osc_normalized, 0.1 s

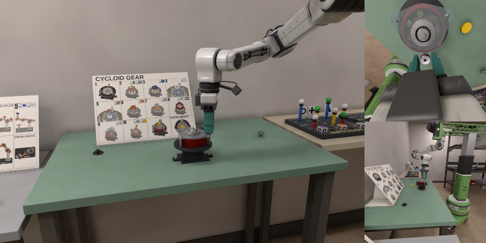R 562 266 116, 0 0 -100, 92 -40 0, 33. Base. Camera -262 557 389, 93 -22 -28, -24 -97 -1

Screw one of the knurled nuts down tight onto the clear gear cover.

[0.000, -0.003, 0.004, 0.007, 0.010, 0.321, 0.30, 0.000, 0.000, 0.000]
